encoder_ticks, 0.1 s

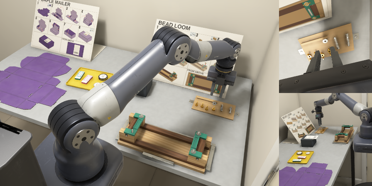R joints 31 72 33 0 76 -31, 618 -338 78, -1 0 -100, 0 -100 0, 28. Torso joints 539. Base. Camera -317 -341 789, 72 28 -64, 38 -92 2
2402,2865,2420,2044,2914,1692,28,539,0,0,2048

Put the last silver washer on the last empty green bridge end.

2400,2901,2395,2045,2898,1694,28,539,0,0,2048
